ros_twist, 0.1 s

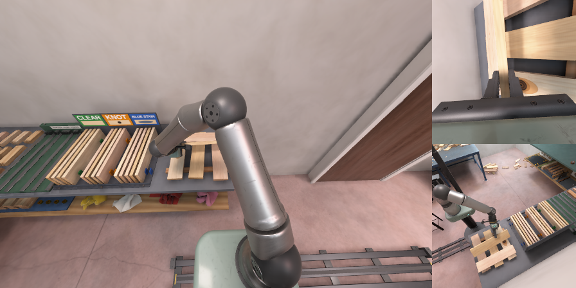R 549 307 141, 69 -25 -68, -71 -5 -70, 15. Base. Camera 11 148 738, 67 -2 -74, -3 -100 0

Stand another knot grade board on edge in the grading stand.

twist: {linear: {x: -0.045, y: 0.026, z: 0.068}, angular: {x: -0.05, y: 0.52, z: 0.14}}
gripper: {position: 0.000}
cmd_vel: {linear: {x: 0.000, y: 0.000}, angular: {z: 0.00}}
